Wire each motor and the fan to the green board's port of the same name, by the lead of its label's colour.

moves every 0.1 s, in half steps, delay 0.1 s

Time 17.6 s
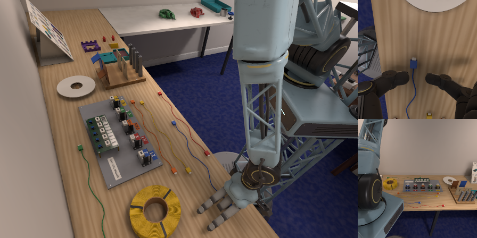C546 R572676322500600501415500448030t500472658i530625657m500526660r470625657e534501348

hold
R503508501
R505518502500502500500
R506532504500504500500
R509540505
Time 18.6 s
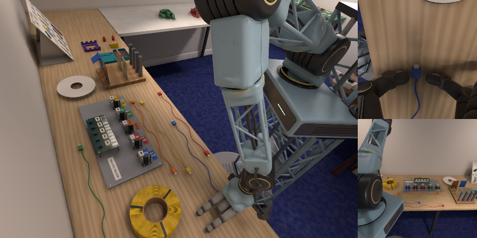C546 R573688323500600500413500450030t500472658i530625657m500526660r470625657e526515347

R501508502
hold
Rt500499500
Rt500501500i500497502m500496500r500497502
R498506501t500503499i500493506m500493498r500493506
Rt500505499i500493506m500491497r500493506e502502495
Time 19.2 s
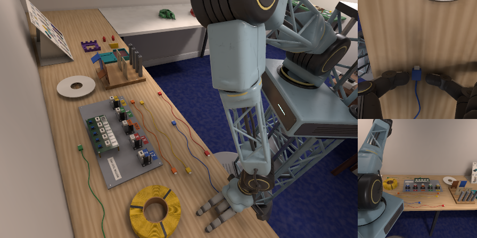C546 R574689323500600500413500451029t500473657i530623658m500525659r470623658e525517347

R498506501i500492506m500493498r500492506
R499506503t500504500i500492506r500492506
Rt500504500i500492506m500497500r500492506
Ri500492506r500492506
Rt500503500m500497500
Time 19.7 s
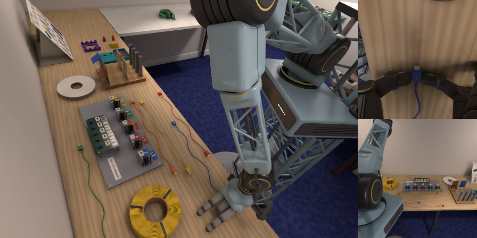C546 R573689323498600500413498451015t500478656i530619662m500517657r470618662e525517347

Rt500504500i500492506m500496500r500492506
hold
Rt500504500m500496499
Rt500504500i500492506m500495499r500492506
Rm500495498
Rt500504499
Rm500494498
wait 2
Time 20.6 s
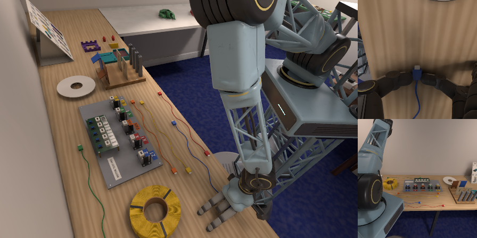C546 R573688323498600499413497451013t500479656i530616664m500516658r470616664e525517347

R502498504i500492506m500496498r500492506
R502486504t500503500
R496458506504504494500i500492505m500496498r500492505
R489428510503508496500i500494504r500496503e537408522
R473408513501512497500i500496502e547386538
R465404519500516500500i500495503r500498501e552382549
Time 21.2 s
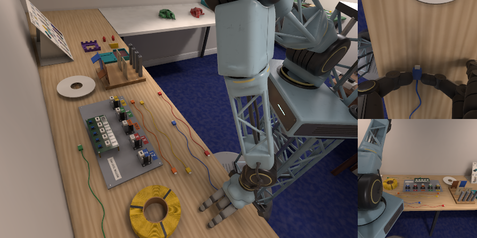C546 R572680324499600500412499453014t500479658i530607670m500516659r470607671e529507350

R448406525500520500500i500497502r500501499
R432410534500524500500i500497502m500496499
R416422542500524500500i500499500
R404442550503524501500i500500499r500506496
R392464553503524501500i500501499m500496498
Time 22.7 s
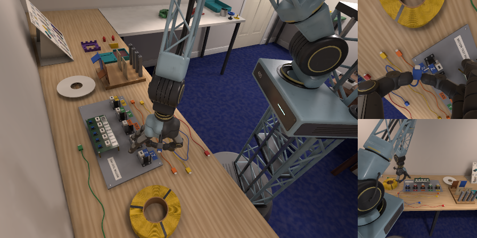C546 R497652361498600501401498510014t500480658i530601674m500517659r470607671e527483412

R426550535500518504500e464548513
R455560521500512504500
R478562510501506502500
R494548501501502502500
R502534499
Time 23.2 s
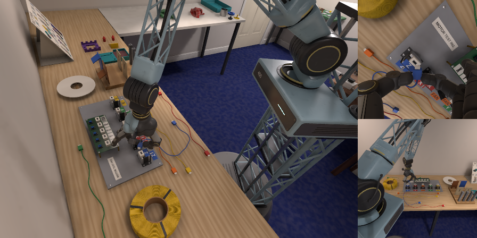C546 R481664369498600501403497523014t500480658i530601674m500517659r470607671e518496417

R501516497
hold
hold
R502500499
hold
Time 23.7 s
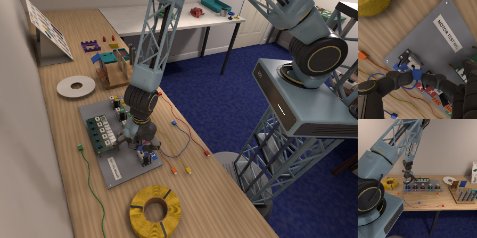C546 R481669369497600501403497523014t500480658i530601674m500517659r470607671e516498414

hold
hold
R503504501t500502499i500501499m500497498r500505497
R504508500t500501500i500503498m500498499r500506496
R504512500i500505497r500507495
R504514500i500507496m500498499r500505496
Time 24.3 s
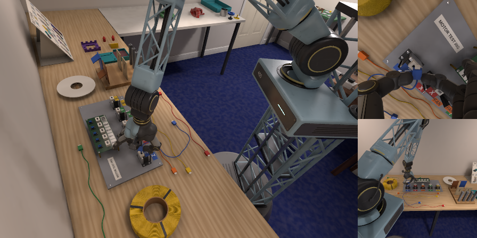C546 R481670369497600501403496523014t500479658i530601673m500517659r470610669e516499413

R505514502i500507496m500499499r500504497
R503512501i500506496r500505496
R503510501i500505497m500499500
R501510502i500504497
Rt500501500i500503498r500504497
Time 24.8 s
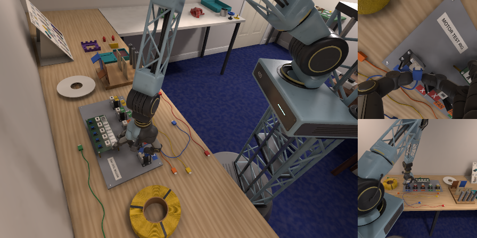C546 R482673369497600501403497523015t500479658i530610668m500517658r470614666e515500411

Ri500502498
hold
Ri500502499r500503498
R500500500m500497499
R500494500t500502499i500496503m500495498r500499501
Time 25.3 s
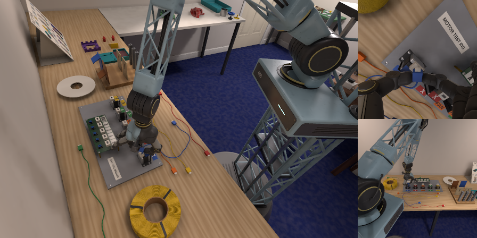C546 R482673369497600501403496523015t500479658i530614665m500518659r470618663e515501411

R500488500502498499500t500503499i500492505r500496503
R497482504508490498500i500492505m500495498r500495504
R494482505516478497500i500492505m500495498r500495504e501498493
R490490507526466499500i500492505r500496503e498504468
R487498510533458500500i500492504
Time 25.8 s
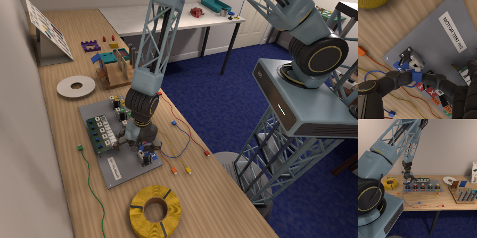C546 R481670370497600507401496516014t500479658i530607670m500517659r470613667e515499410

R487502510535454503500
R485502511537452507500i500496502r500499501
R487500515536454510500
R488500512535454512500e515506409
R489504510531456514500e514510414
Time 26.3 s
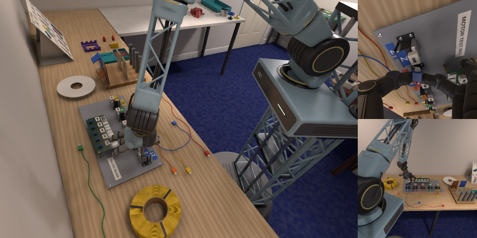C546 R478670374486594533403495475014t500479658i530598675m500517659r470610669e516501392

R492508506527462514500e513516421
R498514501517476512500
R503518496507488506500
R506514495497496499500
R506504493490498494500
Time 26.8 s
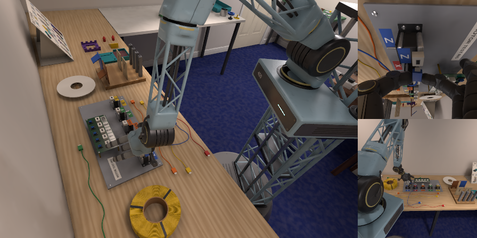C546 R476673375468584543415494448014t500479658i530598675m500517659r470610669e518504376

R506494493481498487500
R506488493471498481500
R507488492465498477500
R507488492463498478500e494476605
R506490490465498477500e494486600
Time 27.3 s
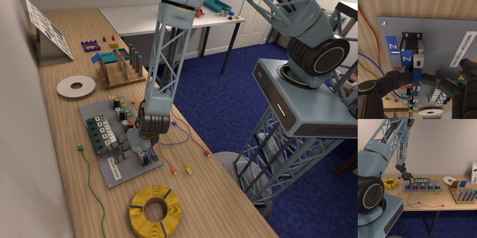C546 R478672372478594526415494448014t500479658i530598675m500517659r470610669e517499390

R506492488465498477500e491500606
R503494488468498480500e486514615
R502498495474500482500e484526616
R503498496483500488500
R501500497491500495500
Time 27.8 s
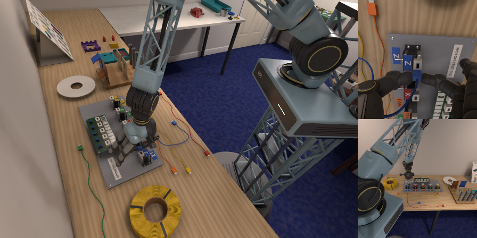C546 R479670369495600499415495448014t500479658i530598675m500517659r470610669e515500416

hold
R501500497497500499500
R500500500
hold
R502500499
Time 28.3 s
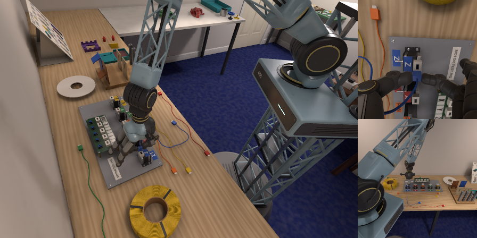C546 R479670369497600495415495448014t500479658i530598675m500516659r470610669e515501421

hold
hold
R502500499
hold
hold
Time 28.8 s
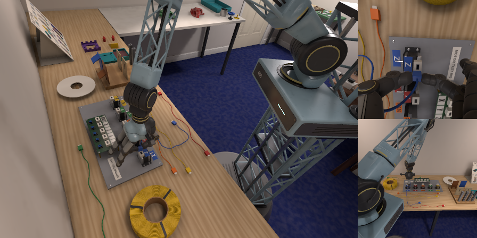C546 R480670369497600495415495448014t500479658i530598675m500516659r470610669e515501421

hold
hold
Rt500504498
Rt500505497m500494497
R500498500t500506497i500499500m500492497r500499500
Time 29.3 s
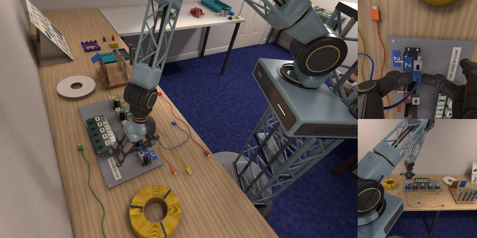C546 R480670369497600495415495448013t500480658i530598675m500517659r470610669e515501421

R498490501i500498501r500499501
R498476501i500498501r500497502
R494464505500494500500m500492496r500495503
R481458511503480501500r500497502
R465460519503464501500i500499500e508502558
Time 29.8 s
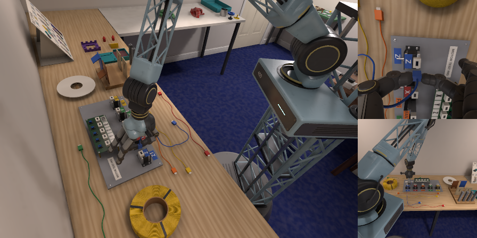C546 R479665369497600495417495445013t500480658i530596676m500516659r470605672e517499423

R448474525503448501500r500499501e498524572
R438490532503438501500r500499500e490542571
R432498534502434504500r500501499e489548565
R432500534502434504500e491548560
R434500533502434504500e491550555
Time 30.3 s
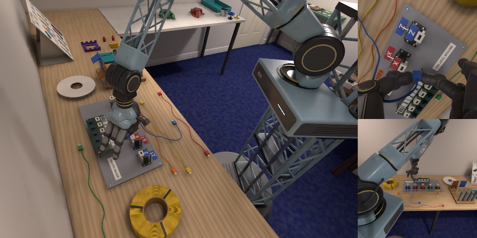C546 R464660377498600496454495411013t500480658i530595676m500516659r470602674e516505439

R434500533501434506500e492550553
R433502536501434506500
R433500536500434504500
R434500533498434505500
R436506533498434505500
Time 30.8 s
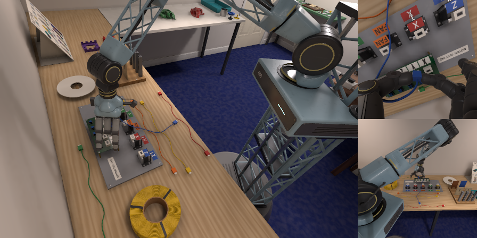C546 R447660386497600495512495401013t500480658i530595676m500516659r470601674e514519453

R443516529498440505500e493562532
R453528522500452504500e491562522
R471538514499470503500
R486538507499486503500
R496526502
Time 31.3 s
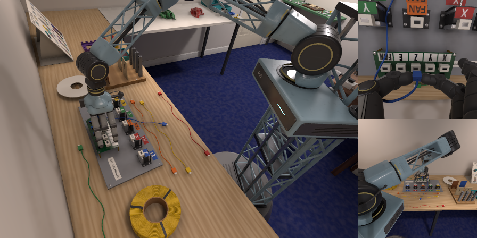C546 R435667392497600492552494415013t500480658i530595676m500516659r470601674e512534460

R500514500501500502500
hold
hold
hold
hold
R499500498499500503500
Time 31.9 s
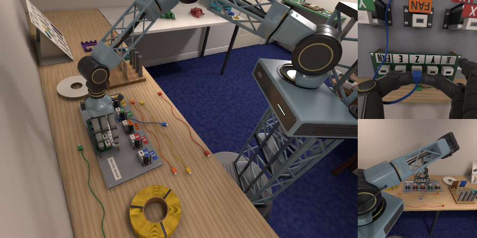C546 R435669392497600492552495415013t500480658i530595676m500516659r470601674e512536460

R496502497t500510495i500504499m500487493r500508495
R496504497499500503500t500515492i500504498m500479488r500509494
R498506496t500516491i500502499m500477486r500507495
R501506497t500516491i500498501m500476486r500504497
R502504499r500503498
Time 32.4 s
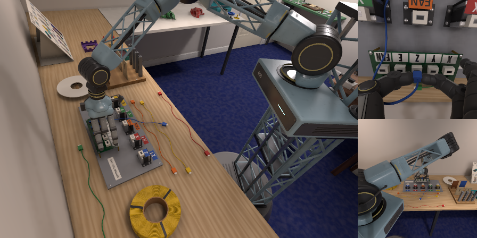C546 R434670392495599491552495415011t500481657i530598675m500516659r470605672e511537460

hold
Ri500498501
hold
hold
hold
hold
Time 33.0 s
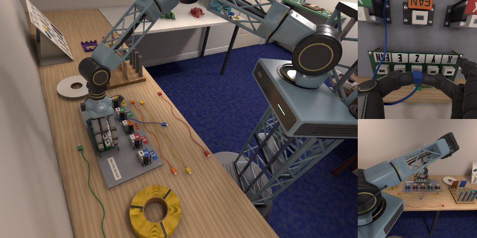C546 R434670392495599491552495415011t500482657i530595676m500516659r470605672e511537460

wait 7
R499502498502500499500
R497502499503500496500
R497504499
R500506500501500497500
hold
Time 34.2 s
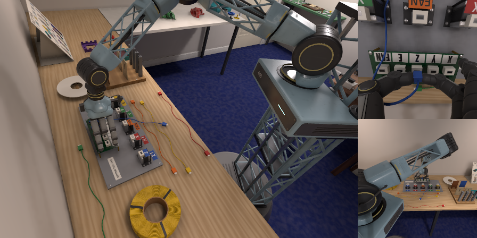C546 R434671392496600493552496415011t500482657i530595676m500517659r470605672e511537458

R500504500
hold
hold
hold
hold
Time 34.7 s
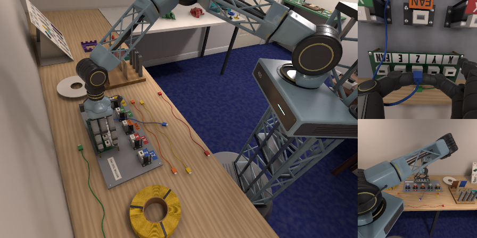C546 R434671392497600493552496415011t500482657i530595676m500517659r470606672e510538458

hold
R502504499
hold
hold
hold
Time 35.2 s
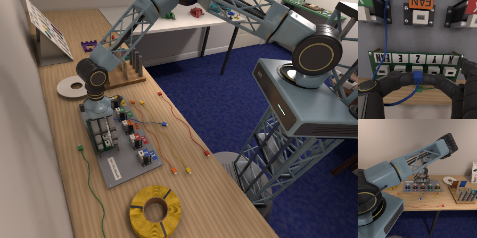C546 R434671392497600493552496415011t500482656i530595676m500517659r470606672e510538458

R501504497
hold
hold
hold
hold
hold
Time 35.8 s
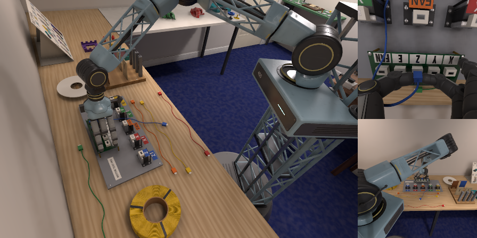C546 R434672392497600493552496415011t500482656i530595676m500517660r470606672e510538458

hold
hold
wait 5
R499496498
R498496496499500503500
hold
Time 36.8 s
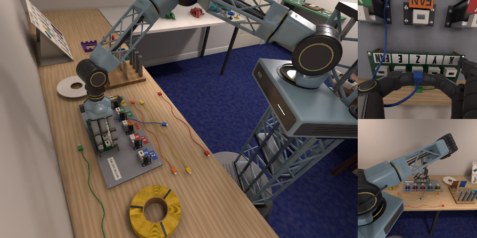C546 R434672392497600493552496415011t500482656i530595676m500517660r470606672e510538458

R498498496499500503500
R498502496
hold
R501502497
hold
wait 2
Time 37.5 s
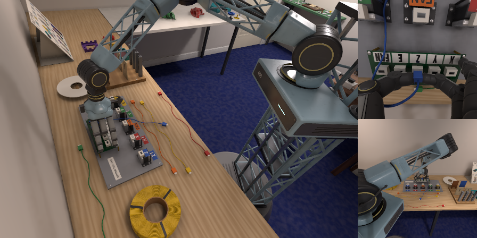C546 R434672392495600493552496415011t500482656i530595676m500517660r470606672e510538458

R501504497
hold
R501506497
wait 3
R501500497
R500498496499500503500
R497500495497500508500
R497502495495500509500
R496504495494500507500
R496506495497500504500
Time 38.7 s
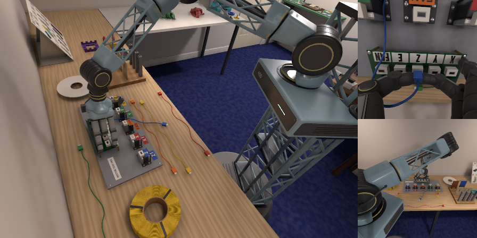C546 R433672392491599491553497415011t500482656i530595676m500517660r470606672e511536459

R497506495
hold
hold
R498510496499500503500t500517492m500472482r500502499
R500514496t500517491m500471481e501510506
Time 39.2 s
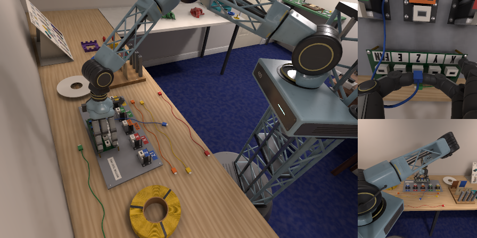C546 R433672392490599490553497415011t500482656i530595676m500517660r470606672e512536459

R502518499498500505500
R502522499
hold
hold
R502516499
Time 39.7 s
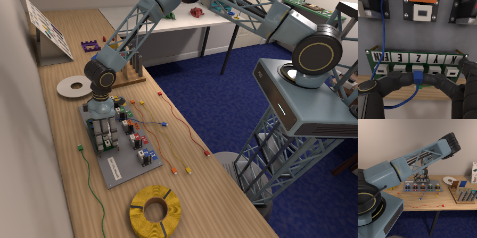C546 R433672392488599489553497415011t500482656i530596676m500517660r470608671e512537461

R502510499
hold
R502510499
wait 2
R502514499t500518490m500470480
R502518499m500469479
R502524499
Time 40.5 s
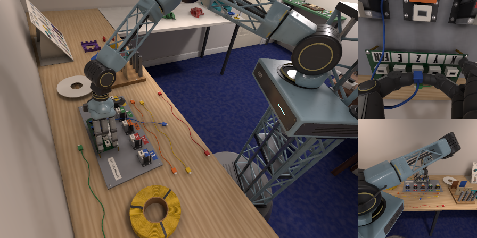C546 R433672392488599489553497415011t500482656i530596676m500517660r470608671e512536461

R502528499
R502530499
hold
R502526499
R502522499
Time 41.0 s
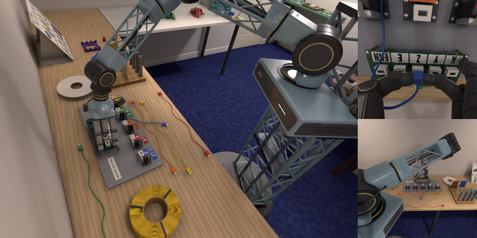C546 R433673392488599488553496415011t500482655i530596676m500517659r470608671e512537461

R504516498
R504510498
hold
R502510499
hold
hold
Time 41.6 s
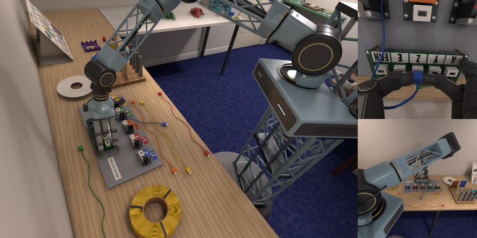C546 R433672392488599489553497415011t500482656i530596676m500517660r470608671e512536461

R501514497
R501518497
R501524497
R502530499
R502534499
R502536499
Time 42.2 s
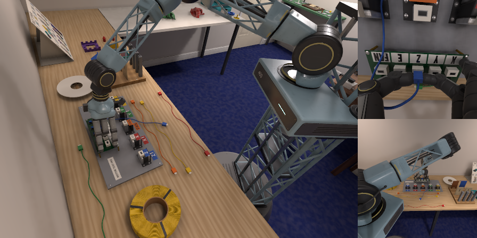C546 R433673392488599488553497415011t500482655i530596676m500517659r470608671e512537461

R504538498
R503536496
R503530496
R504522498
R502516499
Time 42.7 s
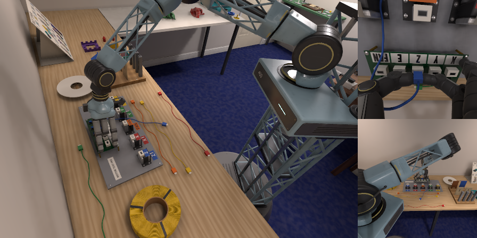C546 R433673392488599488553496415011t500482655i530596676m500517659r470608671e512537461

R502510499e497500495
R501508497
hold
R502510499
hold
Rm500470480
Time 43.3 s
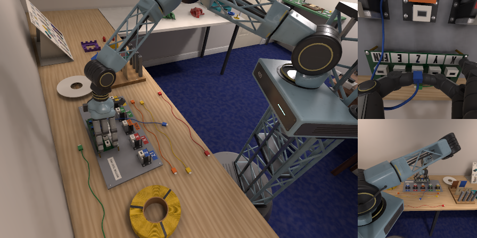C546 R434673392488599488553496415011t500482656i530596676m500517659r470608671e512537462

R503506501t500512494i500506497m500478487r500505497
R503502501t500500499i500513493m500495496r500507494
Rt500491502i500521488m500507501r500514489
Rt500490502i500522485m500510501r500513489
Rt500490503m500511502
Rt500494501i500510492m500506501r500509492
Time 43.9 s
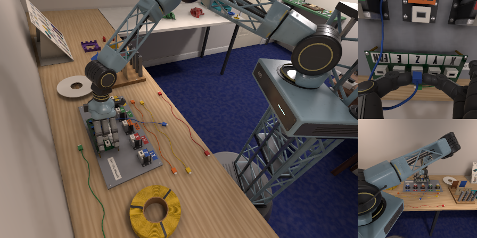C546 R434673391488599489553497415021t500476657i530615665m500521659r470616664e512536461

R500494500t500498501m500501500r500507494
R500488500t500499500
R498478501t500501500r500505496
R498470501502500499500r500502498
R500456500505500496500
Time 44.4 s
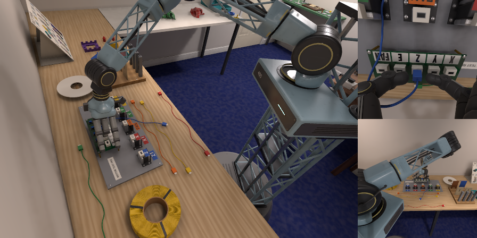C546 R434671392487599489553498415031t500471658i530625657m500526660r470624658e513534461

R502446499508500489500
R500436500511500486500e500474480
R498436496513500485500e497478475
R500448496512500488500
R500464496508500489500
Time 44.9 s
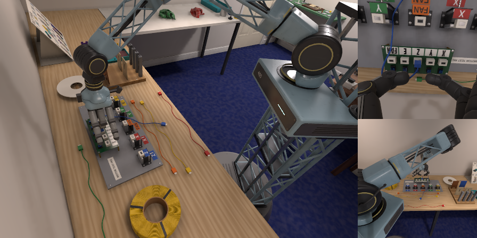C546 R434656392495600497553499415030t500472658i530625657m500526660r470624657e513527458

R500482500
hold
hold
hold
R519500507500504500500
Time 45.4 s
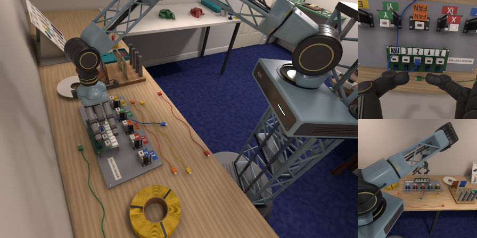C546 R434652392500600500553500415030t500472658i530625657m500526660r470624657e513525455

R540500519500510500500
R571498533500518500500e531458538
R594496544497526499500e544446550
R607498549497528499500e551440551
R611498552497528499500e554438545
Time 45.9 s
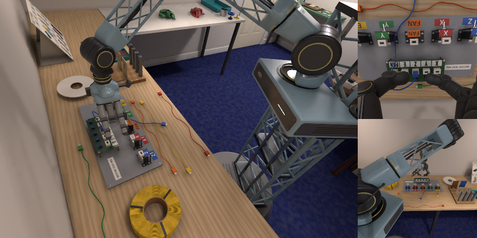C546 R450651399500600499540499408030t500472658i530625657m500526660r470624657e522513464

R612500549496528497500e555442541
R610500550498530496500e555444536
R608504551498530496500e551448529
R606512547497530499500e547452524
R602526547497530499500e537464518
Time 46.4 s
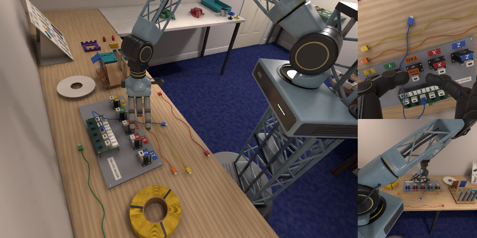C546 R476652410500600498517498401030t500472658i530625657m500526660r470624657e533501471

R593540542497532499500e522480509
R576560535496530497500
R557572526499526498500
R534576515499518498500
R517570508500510500500
